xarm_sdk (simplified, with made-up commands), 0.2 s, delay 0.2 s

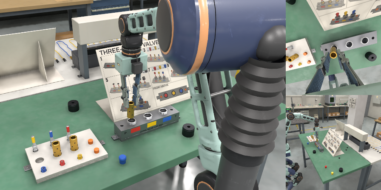R 523 -30 148, 0 1 -100, 0 -100 -1, 25. Base. Camera -265 410 695, 73 -46 -50, -52 -85 2
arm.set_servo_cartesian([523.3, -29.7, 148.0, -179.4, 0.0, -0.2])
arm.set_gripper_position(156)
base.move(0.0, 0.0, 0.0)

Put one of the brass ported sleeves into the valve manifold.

arm.set_servo_cartesian([523.8, -33.7, 145.1, -179.8, -0.2, -0.2])
arm.set_gripper_position(12)
base.move(0.2, -0.1, 0.0)
